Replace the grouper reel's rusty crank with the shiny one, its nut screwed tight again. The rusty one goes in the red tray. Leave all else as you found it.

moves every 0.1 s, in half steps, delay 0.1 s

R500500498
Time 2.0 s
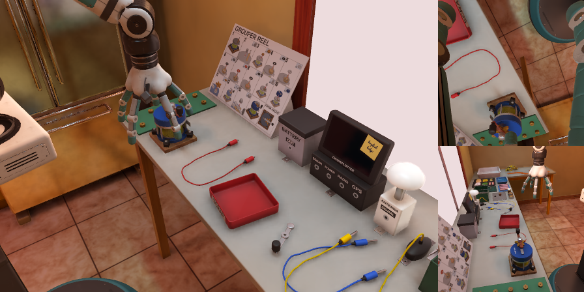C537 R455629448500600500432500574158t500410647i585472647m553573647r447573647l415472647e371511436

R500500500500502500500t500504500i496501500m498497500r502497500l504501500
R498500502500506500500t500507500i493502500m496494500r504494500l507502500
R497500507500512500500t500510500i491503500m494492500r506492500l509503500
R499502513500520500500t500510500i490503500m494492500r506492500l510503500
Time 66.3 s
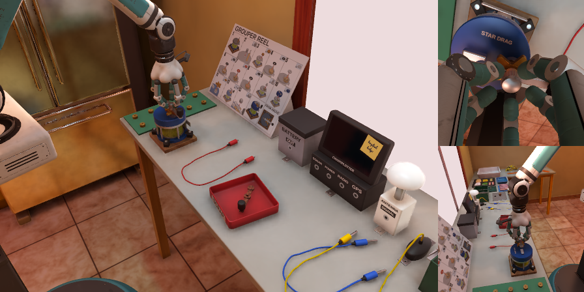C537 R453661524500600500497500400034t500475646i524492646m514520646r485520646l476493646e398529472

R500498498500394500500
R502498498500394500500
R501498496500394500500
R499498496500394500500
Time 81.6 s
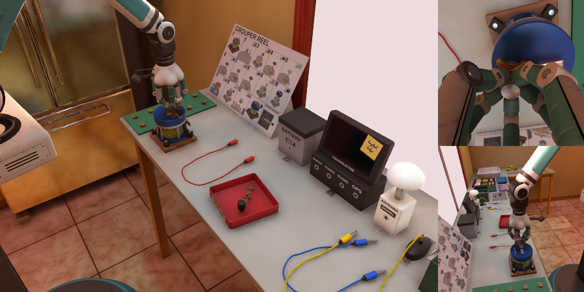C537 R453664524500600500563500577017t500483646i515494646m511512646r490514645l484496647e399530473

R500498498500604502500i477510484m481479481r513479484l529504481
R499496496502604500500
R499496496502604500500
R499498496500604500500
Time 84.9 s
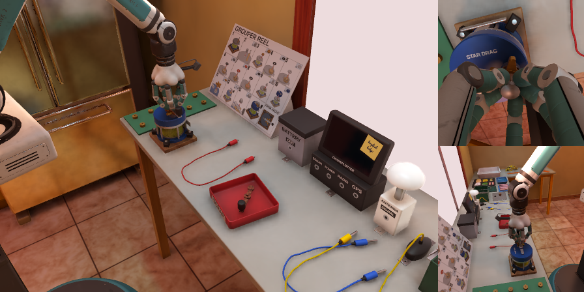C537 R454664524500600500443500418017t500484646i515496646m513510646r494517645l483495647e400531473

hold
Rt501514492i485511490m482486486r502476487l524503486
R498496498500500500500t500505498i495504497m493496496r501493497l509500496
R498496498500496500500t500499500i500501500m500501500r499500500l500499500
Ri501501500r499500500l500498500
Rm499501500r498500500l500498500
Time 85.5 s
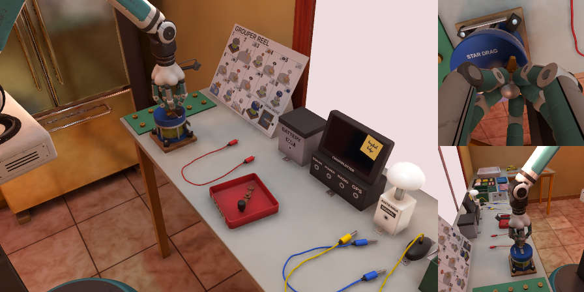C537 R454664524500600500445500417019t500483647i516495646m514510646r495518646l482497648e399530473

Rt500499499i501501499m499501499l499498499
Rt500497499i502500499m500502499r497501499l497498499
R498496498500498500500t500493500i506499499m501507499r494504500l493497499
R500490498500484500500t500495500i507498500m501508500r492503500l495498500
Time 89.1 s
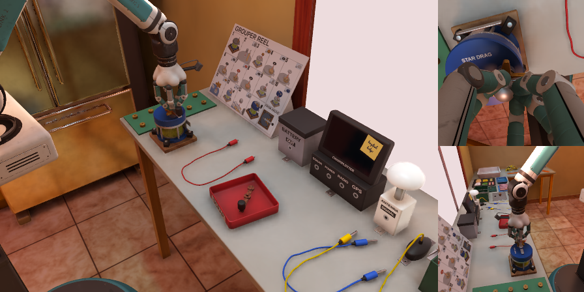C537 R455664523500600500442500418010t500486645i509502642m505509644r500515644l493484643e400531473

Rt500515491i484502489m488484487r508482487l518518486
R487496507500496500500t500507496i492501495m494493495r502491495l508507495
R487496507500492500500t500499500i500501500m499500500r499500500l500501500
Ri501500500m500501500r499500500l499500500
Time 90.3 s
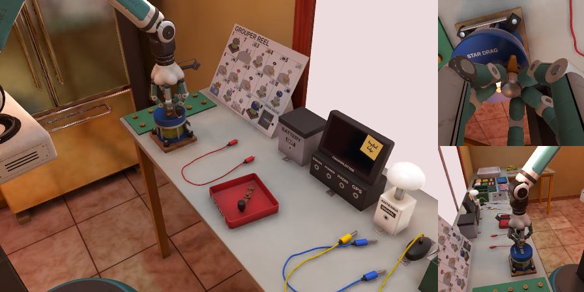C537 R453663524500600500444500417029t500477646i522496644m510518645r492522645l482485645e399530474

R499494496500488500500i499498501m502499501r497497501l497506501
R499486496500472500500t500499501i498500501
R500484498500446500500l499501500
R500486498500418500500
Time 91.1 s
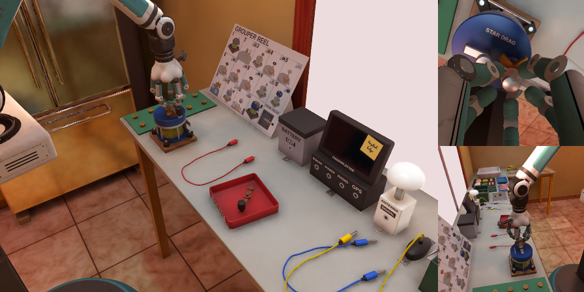C537 R453661524500600500519499402033t500475647i524492647m514520646r485520647l477492646e398529472

R499514496500408502500t500504499i497501499m499498500r501498500l502501500
R499510496500434502500t500506499i495502499m498497500r503496500l504502500
R499504496500462500500i495502500m498497500
R499500496500482500500t500504500i496501500m498496500r503496500l504501500
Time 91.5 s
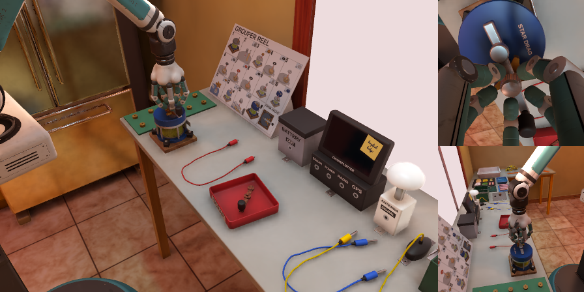C537 R453663524500600500576500435029t500478646i522493646m513519646r486519647l478493646e399530473

R500500498500498500500t500504500i496501500m498496500r503496500l505501500
R500498498500516500500t500504500i495501500m498496500r503496500
R500498498500538500500t500499500m497496500r500499500l501500500
R500498498502568500500t500502499i497501498m498497498r503496498l504501498
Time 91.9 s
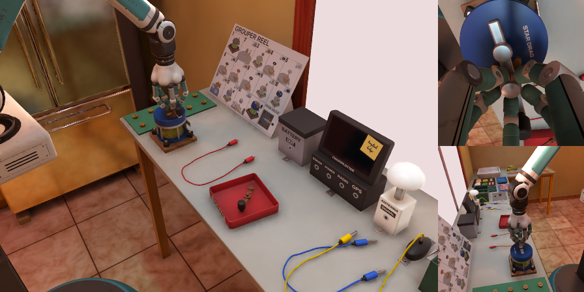C537 R453663524500600500577500437021t500482647i518494647m512515647r489516647l482494647e399530473

R499500496502588500500t500510494i487505492m491490492r508486491l514504492
R499500496500594500500t500518490i479508485m486483485r513477483l524507484
R500498498500586500500t500518489i478510484m483483484r513476482l526505483
R500496498500562500500i479513484m480486485r510476483l526502484
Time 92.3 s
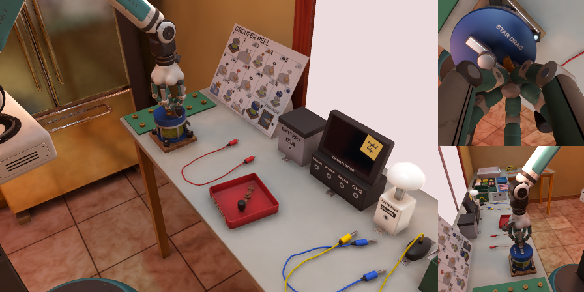C537 R453664524500600500529500404018t500483646i515492646m514511645r493516646l483498646e399530473

R501496496500538500500t500518489i480515484m477488485r507473483l526498484
R501496496i481517484m475488484r505472483l526496484
Ri482519485m475489485r504471483l527495484
Ri483520485r503471483l528494483
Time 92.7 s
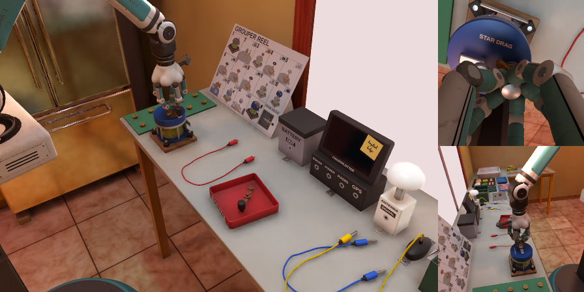C537 R453664524500600500497500400018t500484645i512489644m514509645r496517645l483500645e399531474

Ri484521485m475490485r502470482l528493483
R499496496500514500500
R499496496500544500500t501518489i485523485m475490485r502469482l529494483
R497496497502570500500t501518489i485524485r501468482
R498496498502578500500t501518489m475491486r499468482l530493482
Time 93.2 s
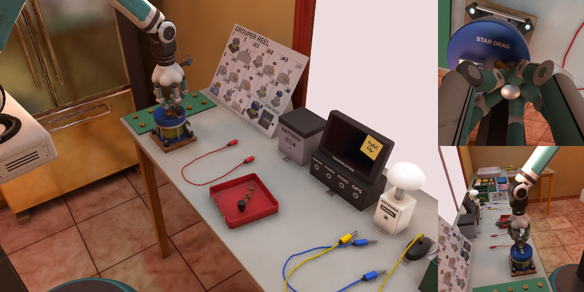C537 R454664524500600500484500401017t500484646i513491644m513509644r496517645l483497646e400531473

R498496498500568500500t501519489i483519486m475493486r499467482
R494496499500540500500t501518489i486511489m477493487l524512482
Rt500516490i482501488m489483486r510475483l515522486
Rm492483487
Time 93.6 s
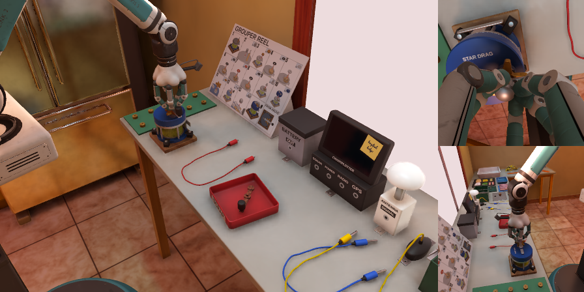C537 R455664523500600500443500418013t500485645i509505641m503511643r495516645l492482643e400530473

hold
R487498507500498500500t500510494i491500494m494491493r506486491l511509492
R487498507500496500500t500502499i499501499m498499499r499498499l502502499
R487498507500494502500t500499500i501501500m499501500r498500501l499500500
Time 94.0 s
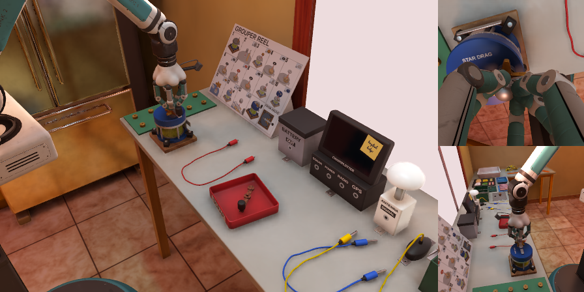C537 R455664523501600500442500418012t500485645i508503641m505510642r498516645l492483643e400530473

Rm499501500r497500501
Rt500500499i500499499m498501499r497500500l500501499
R493500504500498500500m497501499r497500500
R493500504t500498499i502498499m497503499r495502499l499500499
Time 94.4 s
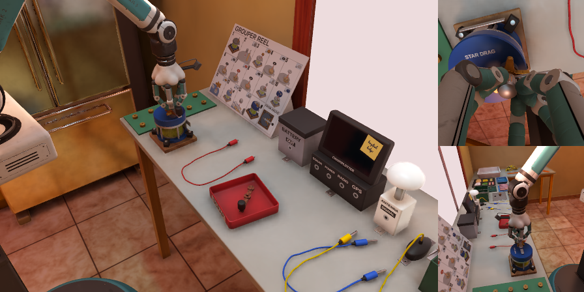C537 R454663524500600500444500417018t500482646i513505643m509512644r497519646l488481644e399530473

Rt500495500i508494502m500507501r492503500l494505501
R494496501500494500500i512492503m501509502r491504500l494504501
R498490500500478500500t500496501i513491504m503508502r493501501l493508502
R500486498500456500500t500498501i507490503m504504502l494507502
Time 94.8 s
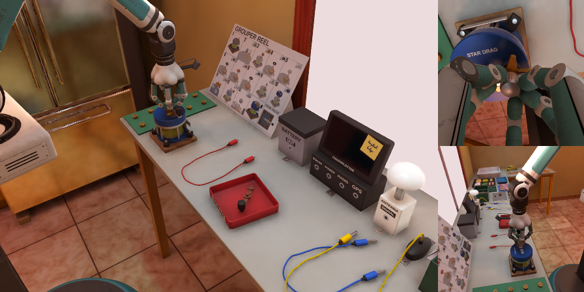C537 R453663524500600500445500416025t500479646i518502643m509517644r491520645l484483645e399530473

R499486496500426500500i501495501m503500501r499498501l496506501
R499490496500406500500i498498501r500499501
R500494498500398500500t500499500l499502500
R502498498500396500500i498500500l499501500
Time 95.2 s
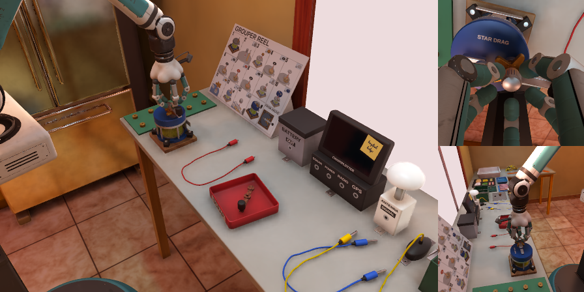C537 R453661524500600500494500400033t500476647i526492646m513521646r486520647l478491646e398529472

R502508498500396500500
R500514498500402500500t500502500i498500500m500499500r501498500l501501500
R500512498500426500500t500505500i495501500m499496500r503495500l504502500
R499506496500454500500t500505500
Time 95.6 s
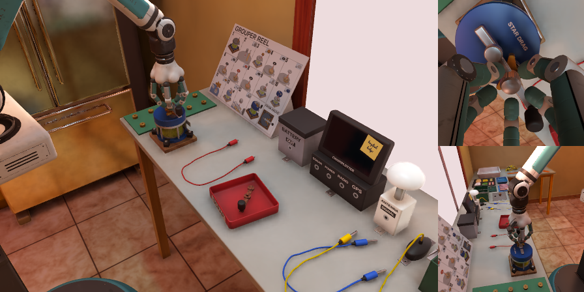C537 R453662524500600500565500424033t500476647i524492647m513520646r486520647l477492646e399530473

R499502496500476500500t500505500i495502500m498496500r503495500l505502500
Rt500505500i495502500m497496500r503495499l505501500
R500498498500512500500t500505500i495502500r503495499l505501500
R500498498500532500500t500500499i495502500m497496501r500499500l501500500
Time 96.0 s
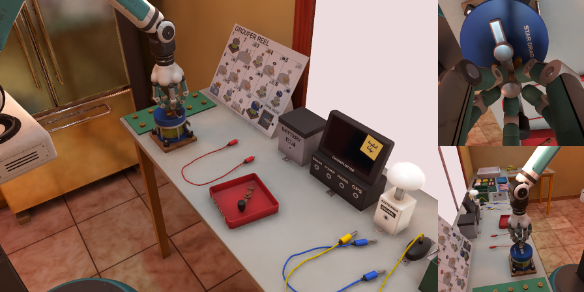C537 R453663524500600500581499441022t500481647i519494647m512516646r489515647l482494647e399530473

R500498498502558500500t500505498i494502497m497496498r504494497l506502497
R500500498502582500500t500512493i485506490m490487491r510485490l517504490
R499500496500594502500t500515492i482508487m488485487r512480486l521506487
R499498496500592502500t500515491i482510487m486486487r509478485l522504487
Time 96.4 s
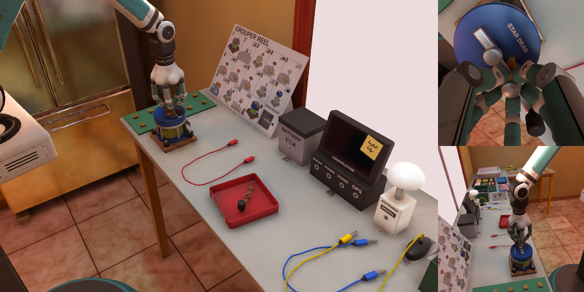C537 R453663524501600500550500413019t500483647i515493647m512513647r492516647l483496647e399530473

R500496498500570500500t500517490i481513486m482487486r508475484l524501485
R500496498500544500500t500518489i481516485m478488485r507472483l527497484
R499496496500522500500t500519488i481519484m475489484r505470482l528493483
Ri482520484m474490484r503469482l528490483
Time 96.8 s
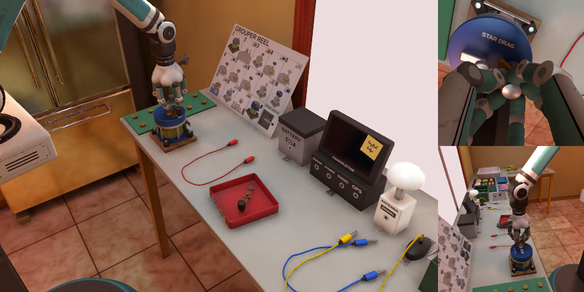C537 R453664524500600500500500400018t500484646i512489645m516508645r498517645l484502645e399531474

Ri483521484m473491484r502469482l529489483
Ri483522485r501468482l529489483
R499496496500508500500t501519489i484523485m472492484l528496483
R499496496500536500500t501518489r500466481l524506483
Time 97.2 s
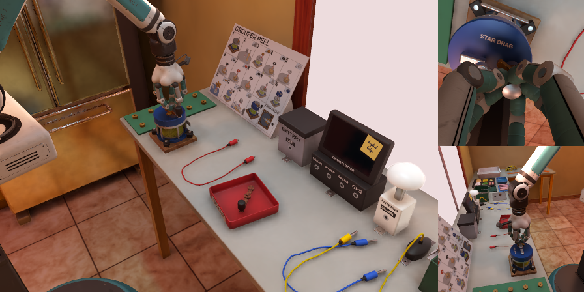C537 R453664525500600500498500400018t500484646i512490645m515508645r497518646l487490645e399531474

R492496493500564500500t501515491i488520488m476490485r502465479l516520486
R489496494500576500500t500516490i490512491m480490486r503465479
R487498499500572500500i482500488m489484487r513473481
R486502501500546502500
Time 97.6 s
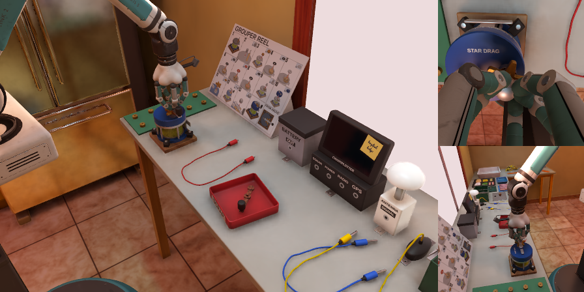C537 R455663524501600500460500408013t500487645i508503641m504511642r494518647l492485643e399530473

R486504503500518502500r510473482
Rm489484487r507474483
Rm490484487r509474482
Rt500511493i489503492m492488491r507480487l516511489
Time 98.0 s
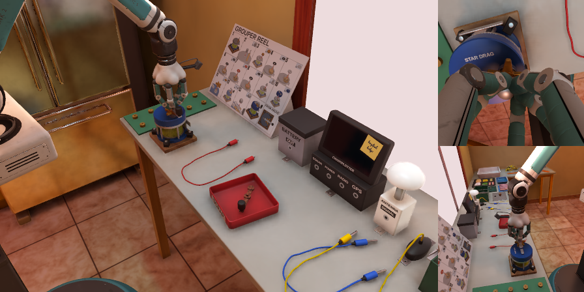C537 R455663523501600500442501418011t500488644i507499641m506510643r498517646l490486644e399530473

R486500503498496502500t500504498i496501497m497496497r502493496l505505497
R486498503498494502500t500499500i500501500m500501500r499500500l500499500
R486496503i500501500r499500500
R488496503t500496500i504499501m502504501r495501500l497502500
R492490500t500495500i506497501m503505501r495502500l495502500
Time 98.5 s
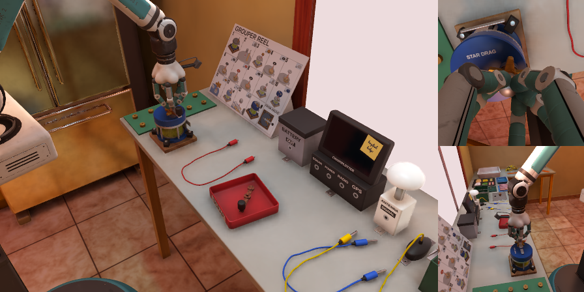C537 R454662524500600500444500417015t500486645i511498643m508511644r497519646l488484645e399530473

R496480499t500498501i502498500m501503501r496499500l499503500
R500456498502498500500t500495501i504498501m503504501r496502500l496502500
R500436498t500492501i508497502m505507501r493503500l492503501
R499426496t500489501i512496502m508510502r491506500l488503501
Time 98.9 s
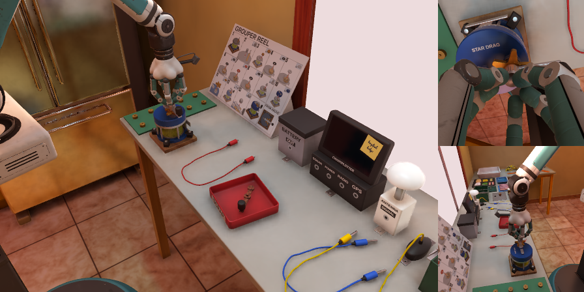C537 R453657525500600500445500417022t500482646i515496644m510515645r492519646l484487645e397528471

R500430498t500487501i514495502m509511502r490507501l487501501
R500448498i511496501l490500500
R500468498m503504500r496504500
R502484498t500498500r498502500l497500500
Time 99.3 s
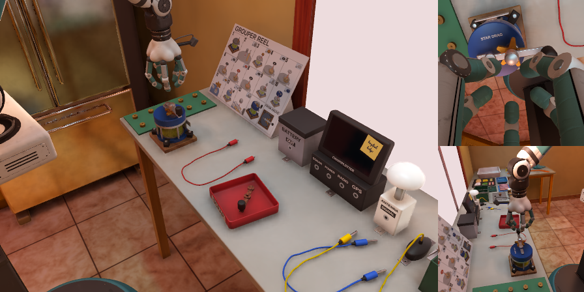C537 R453643524500600500445501417048t500468647i529491646m519526647r482526647l471490646e391523466

hold
R499498496
hold
hold
hold
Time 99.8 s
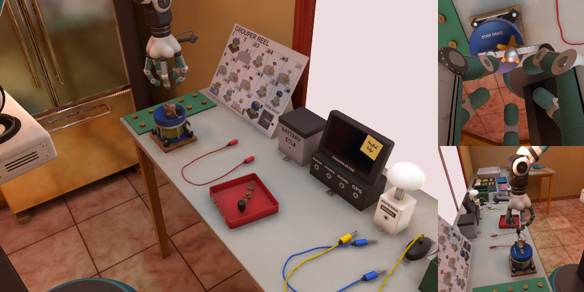C537 R453641524500600500445500417052t500466647i532490646m520527646r480527647l468490646e391522465

R499500496
hold
hold
R500500498
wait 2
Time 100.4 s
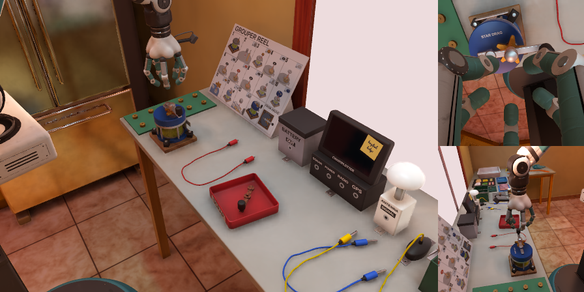C537 R453641524500600500445500417052t500466647i532490646m520527646r480527647l468490646e391522466

hold
hold
hold
hold
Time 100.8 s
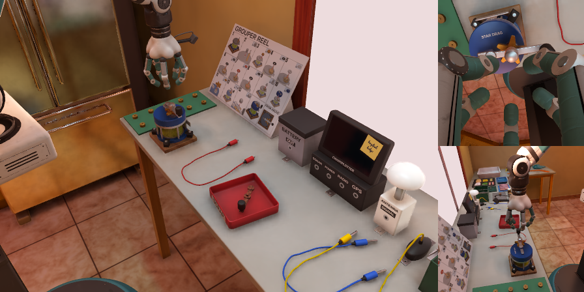C537 R453641524500600500445500417052t500466647i532490646m520527646r480527647l468490646e391522466

hold
hold
hold
hold
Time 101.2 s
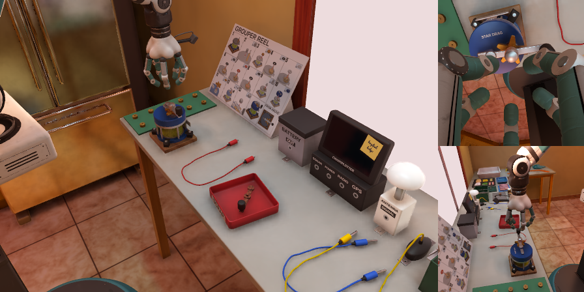C537 R453641524500600500445500417052t500466647i532490646m520527646r480527647l468490646e391522466

done
